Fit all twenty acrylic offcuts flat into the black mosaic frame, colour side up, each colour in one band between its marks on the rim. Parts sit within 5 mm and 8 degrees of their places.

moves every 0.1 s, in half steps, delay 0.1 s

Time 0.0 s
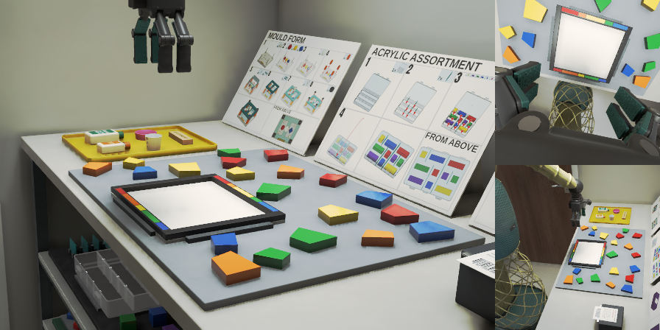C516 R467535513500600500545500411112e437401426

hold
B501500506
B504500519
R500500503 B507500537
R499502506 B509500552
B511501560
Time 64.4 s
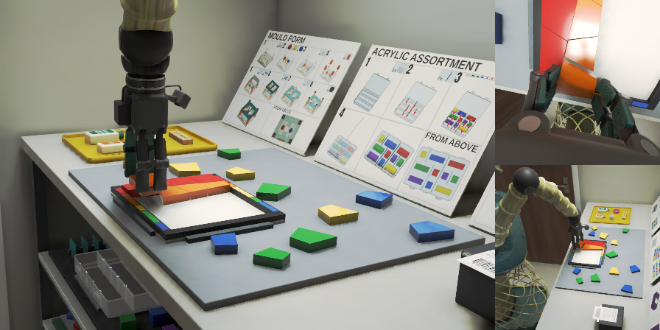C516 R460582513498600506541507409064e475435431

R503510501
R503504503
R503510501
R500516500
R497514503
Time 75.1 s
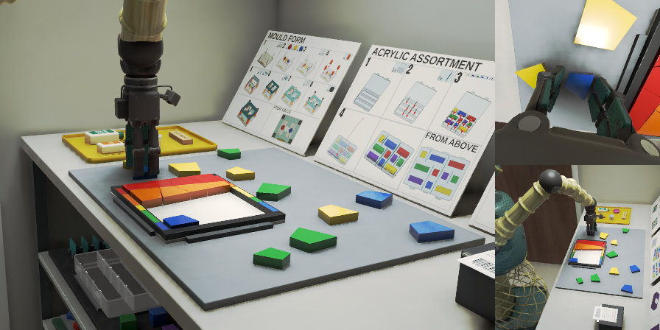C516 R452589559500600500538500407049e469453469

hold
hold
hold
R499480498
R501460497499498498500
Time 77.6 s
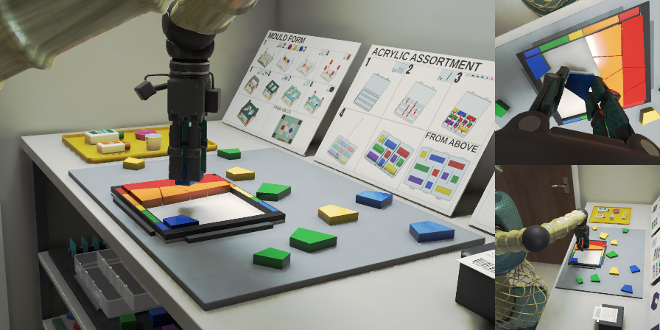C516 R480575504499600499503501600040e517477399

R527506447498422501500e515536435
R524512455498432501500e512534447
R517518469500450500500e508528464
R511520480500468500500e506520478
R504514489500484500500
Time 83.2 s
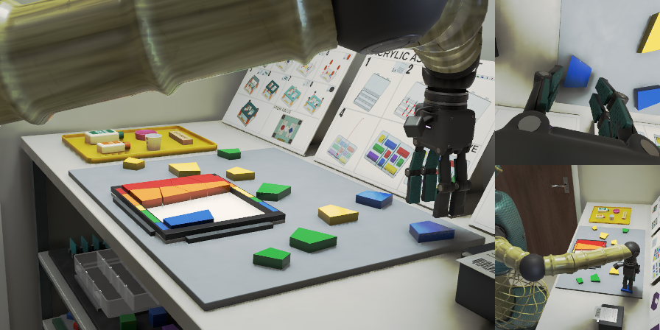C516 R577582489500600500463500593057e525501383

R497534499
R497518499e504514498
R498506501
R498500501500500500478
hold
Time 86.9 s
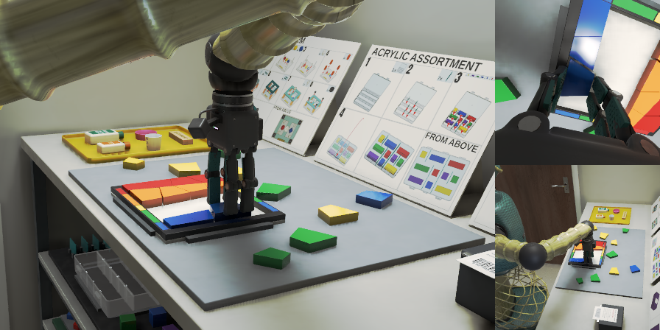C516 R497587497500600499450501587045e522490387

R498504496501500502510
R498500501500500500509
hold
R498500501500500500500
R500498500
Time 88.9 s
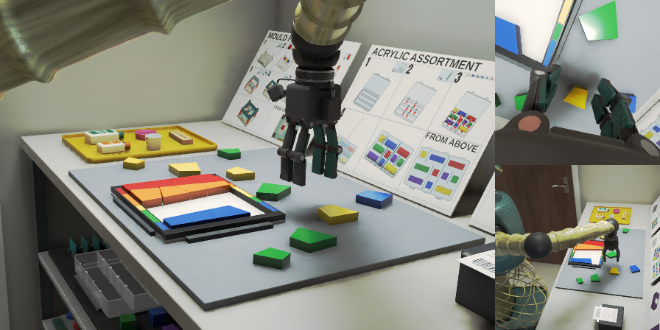C516 R532577513500600499582501558063e520483399

R572502534501586497500e494494546
R571500533501586497500e493496549
R568500531500584500500e494500551
R563504529500576500500e494502551
R555508526501566497500e495504544
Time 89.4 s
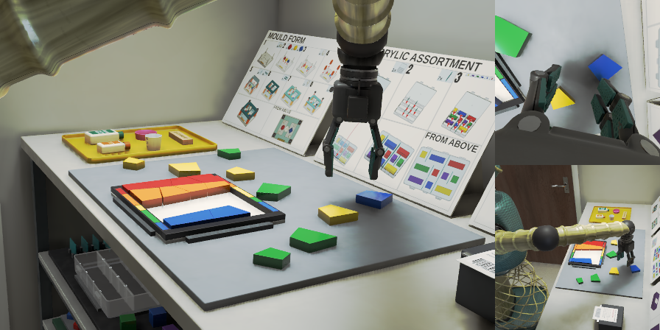C516 R551578521499600499598501480063e518483412

R538516518501548497500e497508534
R523520512499530498500e500510524
R511514506499514498500
hold
hold
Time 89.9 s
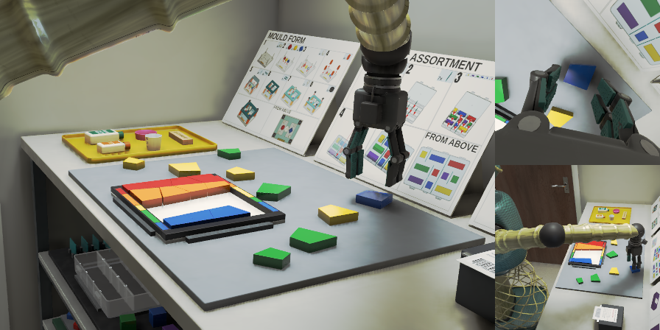C516 R561581526500600499582500443063e518485421

hold
R495508493
R493516488
R493522488
R495526493500502500500
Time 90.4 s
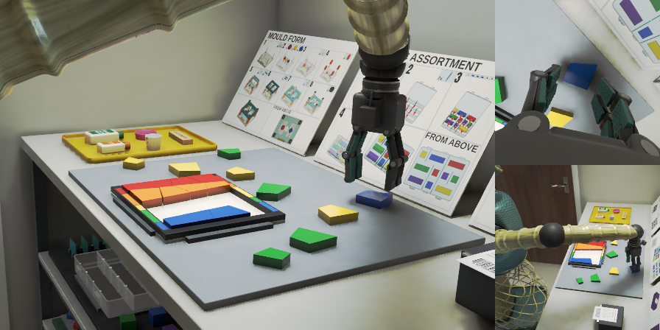C516 R560583525500600499583500444063e518485420

R497526497
R497522499
R498512501
R498502501500500500477
R498498501
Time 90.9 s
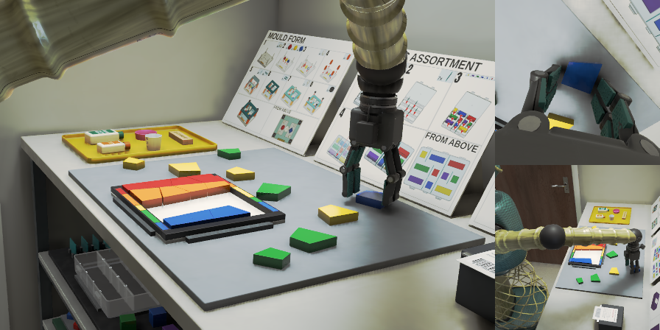C516 R559589524500600499582500443063e519487420

hold
hold
hold
hold
R500480500
R498460501500498500500e497490488
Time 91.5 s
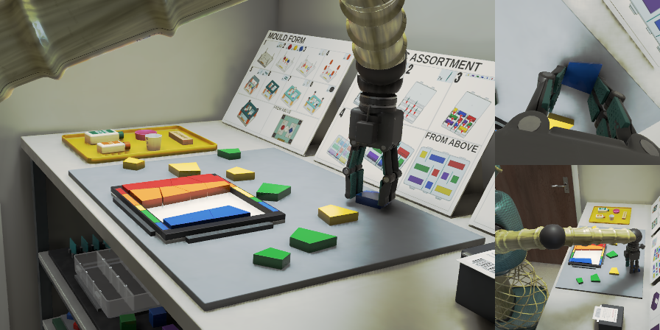C516 R559589523500600499582500443050e519486420

R490452498500488500500
R482456495500474500500
R474460490500456500500
R464466487500440500500
R454478485500430500500e506498463
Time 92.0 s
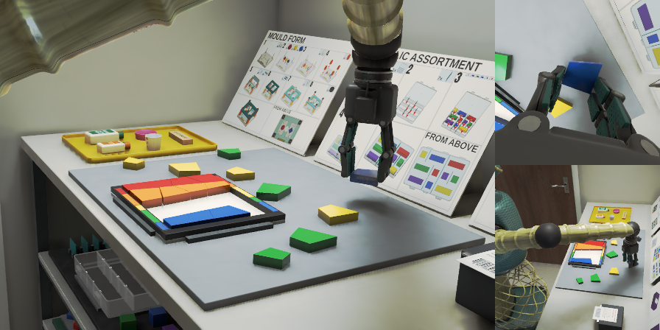C516 R555578522500600500594500466050e518482415

R451488482500424500500e507506462
R449498483498420501500e506508465
R449500483498420501500e508510468
R447498484500422500500e508510468
R448500481500422500500e506510469
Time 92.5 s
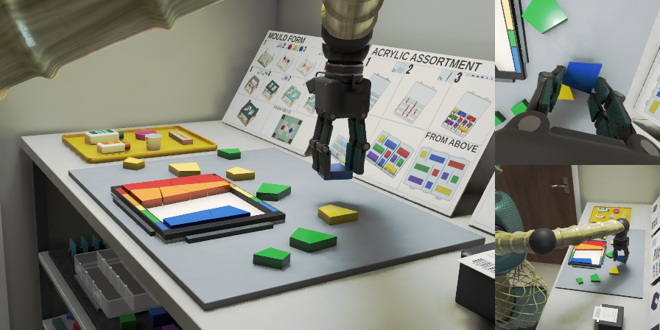C516 R541575517501600500593500537050e519483405

R450498480498420501500e505510472
R451498482498420501500e506510473
R449500483500420500500e505510476
R449500483500420500500e505512476
R449498483498422501500e506512478
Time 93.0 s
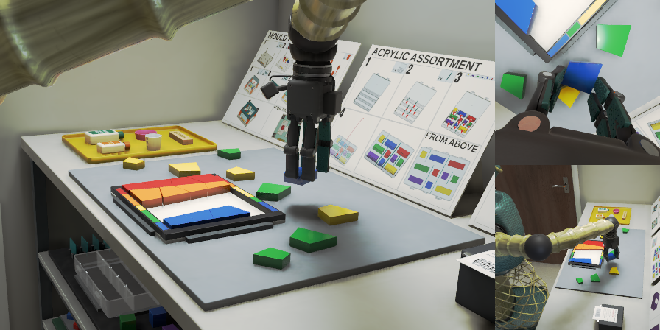C516 R528576512501600500542500591050e521485397

R449500483498422501500e505512481
R449500483499420503500e504510479
R450500480498422501500e505512481
R456504484500430500500e504512485
R461512486500438500500e504514489
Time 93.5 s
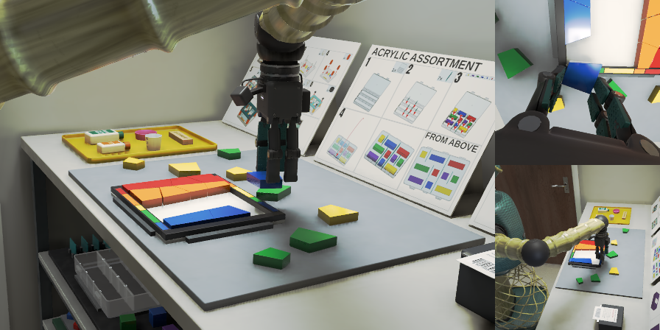C516 R514576507501600499469501595050e522488392

R472518490500454500500
R480520494500472500500
R490514498499488503500
hold
hold
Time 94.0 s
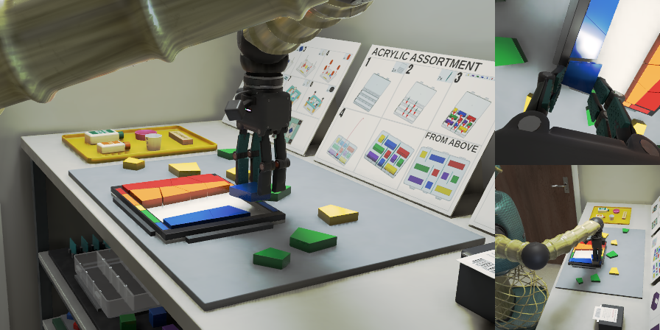C516 R509580505500600499442500582050e523491390

R498498501
R498500501
R498512501
R498524501502498499500
R498528501
R500526500
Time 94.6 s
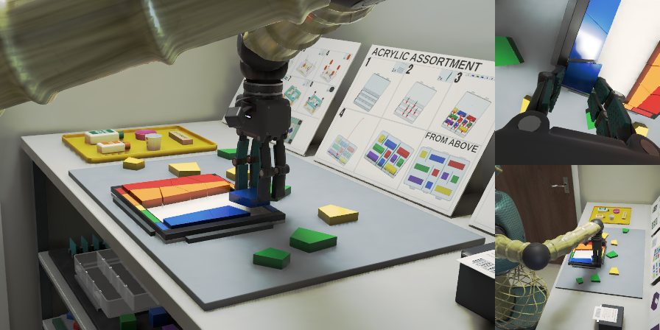C516 R509583505500600500442500581050e523492391

R501522497e505514502
R503518497e504512498
R503508497e502506499
R502502499499500498510e501502502
R500500500499500498509
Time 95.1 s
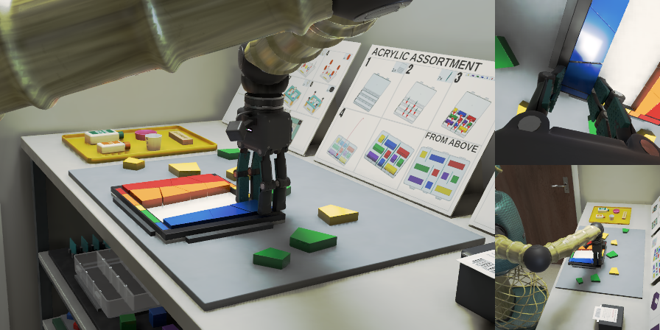C516 R509588505500600500442500581050e524495391

hold
hold
R498498501
R498486501
R498472496500502500500
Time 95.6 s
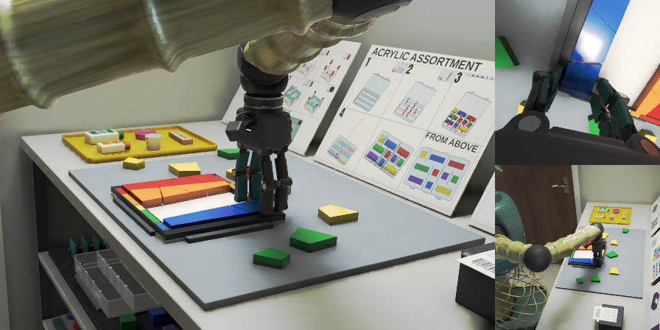C516 R509588505501600500442501581059e524495391

R500462480500512500500
R501460458500526500487
R503468427500546500500e491496419
R503480403501562502500
R506490384501574502500
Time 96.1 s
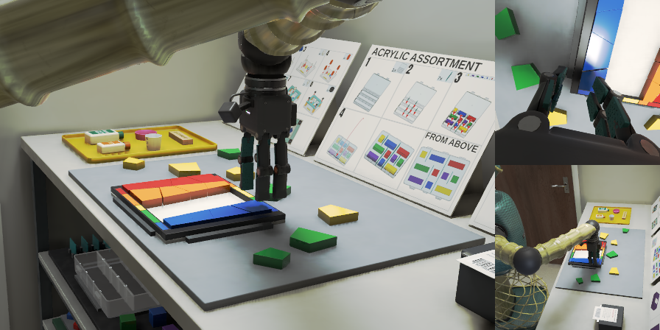C516 R510579493501600500465500594046e522491380

R505496376498578501500e477524371
R504500383498574501500
R505506400498564501500
R503514427496548502500
R502520454498530501500
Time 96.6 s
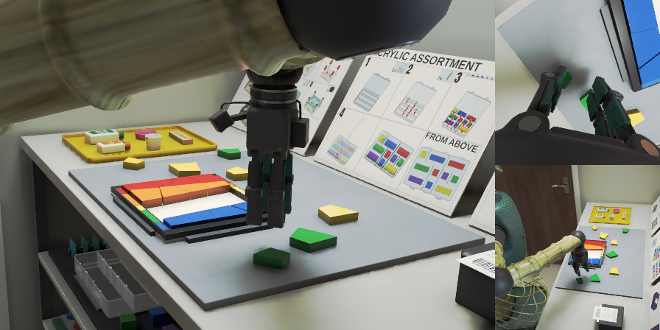C516 R511579463500600500529500596046e516498347

R499514478498514501500
hold
hold
hold
R504522498
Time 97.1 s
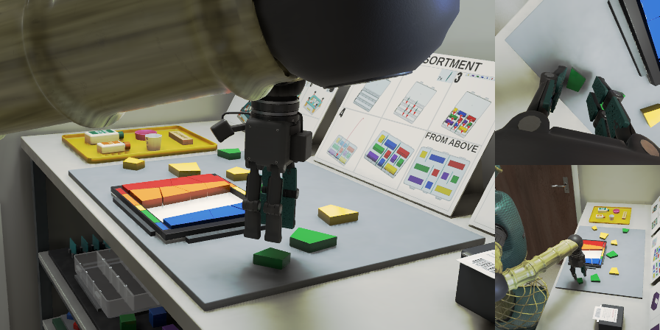C516 R511581459500600500538501593046e514502341

R507542497
R506540499e507516506
R501526502e505514502
R498512501
R498502501500502500477
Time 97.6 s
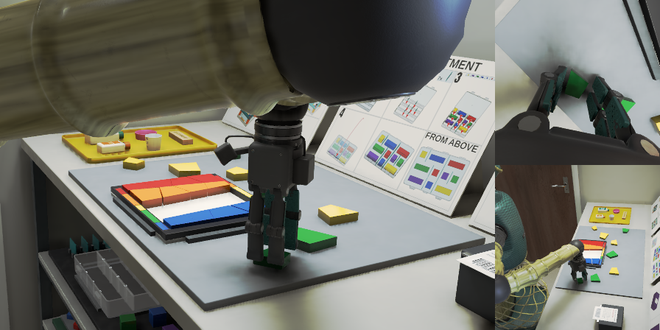C516 R512590458499600499538501593046e515504342

hold
R500500500
hold
hold
hold
R498480501
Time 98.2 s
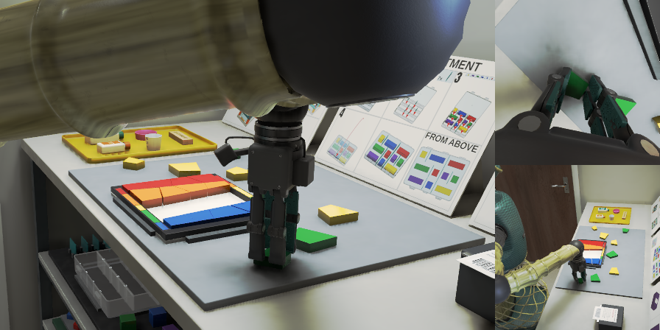C516 R512589458499600499539501592032e515505342

R497460503499498498500
R495452518499490498500
R489456540497480499500
R484462568495466498500
R478468590495452498500e521448604
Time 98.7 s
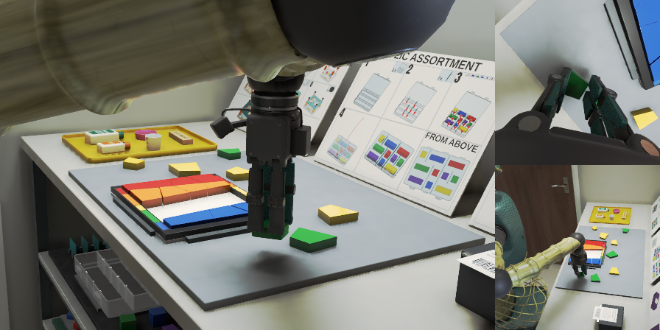C516 R512580462500600499531501595032e515499345

R474478607495444498500e522454626
R471490615493440499500e519460640
R470496618493438499500e513468640
R470500618493438499500e507478637
R474504605496444500500e502488621
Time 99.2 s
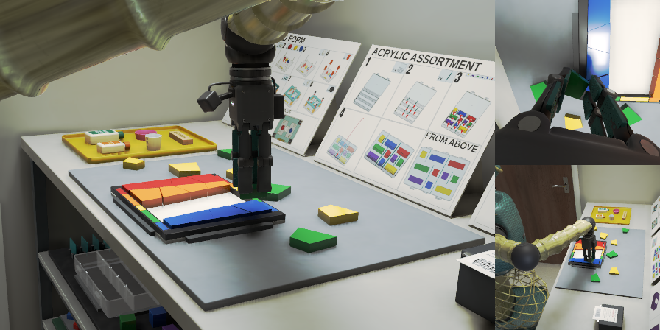C516 R505575491504600492480508598032e520487380

R476512591496452500500e500498605
R483518566496464500500
R490522542498476501500
R495514519
hold
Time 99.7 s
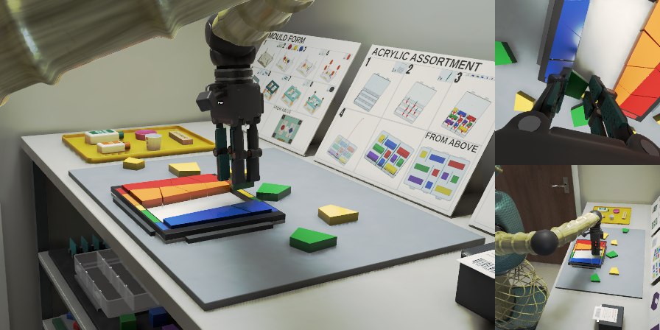C516 R499579513507599489443513581032e520486406

R500500500500500500500
hold
R500502500
R502510499
R502520499
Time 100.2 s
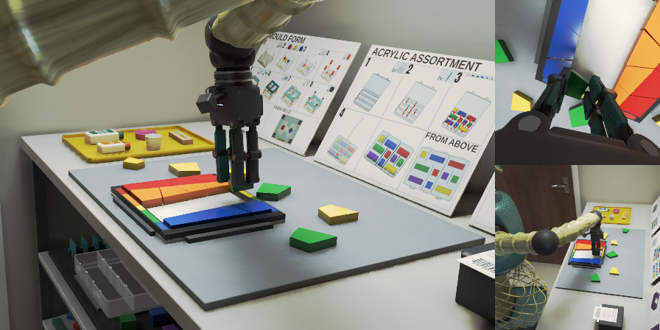C516 R499580513507599490443513581032e520486407

R500530500
R500532500e509522505
R504522500e507518501
R508508499
hold
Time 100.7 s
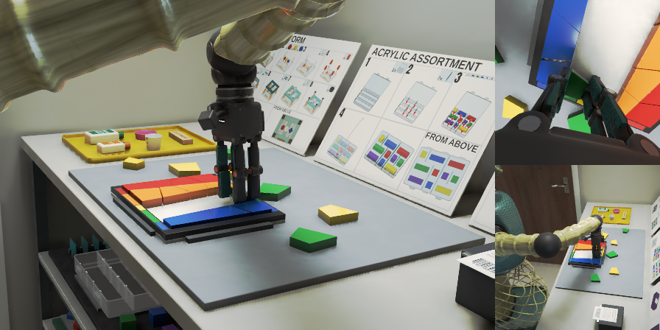C516 R500587513507599489443513581032e522490408

R502498499500500500510
R501500502500500500509
hold
hold
R499498498
